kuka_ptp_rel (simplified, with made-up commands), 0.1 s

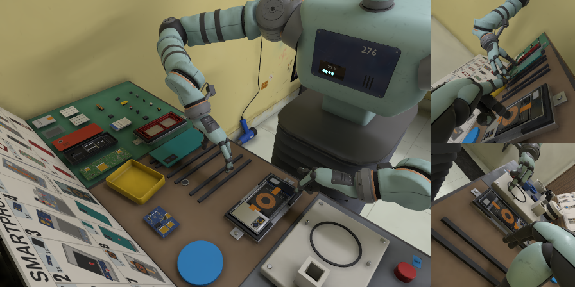R joints 55 71 -48 122 111 -66 -11, 423 -154 59, 0 0 -100, 11 99 0, 81, tips 13 -10 103, 18 89 104, 3 90 105. L joints 21 50 -28 137 75 -53 5, 372 67 56, 13 -42 -90, -37 82 -44, 0, tips 41 -74 76, 12 -55 108, 5 -37 63. Torso joints 162. Base. Camera 804 197 537, -56 -52 -64, -69 73 1

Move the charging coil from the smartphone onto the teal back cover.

R: PTP_REL {A1 2.84, A2 -3.56, A3 -2.17, A4 0.20, A5 -3.84, A6 -0.98, A7 6.51}
L: SET_thumb({thumb_x -1.0, thumb_y 1.0, thumb_z -1.0})
L: SET_index({index_x 2.0, index_y 0.0, index_z 0.0})
